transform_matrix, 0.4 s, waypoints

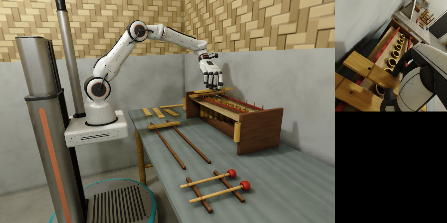R 715 -32 208, 0 0 -100, 2 -100 0, 18, tips 24 39 155, 24 94 156, 9 64 89, -14 61 79, -31 59 72. Base. Camera 111 -1031 434, 28 91 -29, 95 -31 -4
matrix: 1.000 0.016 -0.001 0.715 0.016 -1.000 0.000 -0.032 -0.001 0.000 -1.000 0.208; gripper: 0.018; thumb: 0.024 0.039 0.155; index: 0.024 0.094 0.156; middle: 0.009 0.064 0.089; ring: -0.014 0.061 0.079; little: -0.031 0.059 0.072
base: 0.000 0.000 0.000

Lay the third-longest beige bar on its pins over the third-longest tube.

matrix: 1.000 0.010 0.007 0.714 0.010 -1.000 0.027 -0.033 0.008 -0.027 -1.000 0.193; gripper: 0.003; thumb: 0.026 0.060 0.146; index: 0.028 0.074 0.147; middle: 0.009 0.063 0.089; ring: -0.015 0.061 0.079; little: -0.030 0.058 0.073
